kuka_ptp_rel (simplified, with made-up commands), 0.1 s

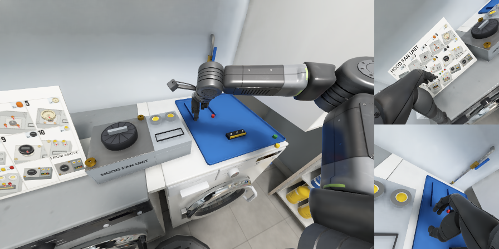R joints 129 48 -113 113 72 -78 85, 526 -223 118, 0 0 -100, 94 -33 0, 36, tips 15 22 124, 23 73 125, 7 73 125, -10 40 65, -21 40 59. L joints 127 100 -78 124 97 -92 20, 331 421 204, 0 0 -100, -100 9 0, 96, tips 15 12 123, 21 -106 124, 4 -106 125, -13 -107 122, -28 -104 102. Torso joints 204. Base. Head -20 35. Camera 142 -29 445, 69 -28 -67, -34 -94 5

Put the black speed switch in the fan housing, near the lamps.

R: PTP_REL {A1 0.58, A2 5.08, A3 -0.51, A4 1.81, A5 -0.51, A6 1.60, A7 -5.03}
R: GRIP(40.8)
R: SET_thumb({thumb_x 0.9, thumb_y -0.2, thumb_z -0.2})
R: SET_ring({ring_x -1.0, ring_y 0.3, ring_z 0.5})
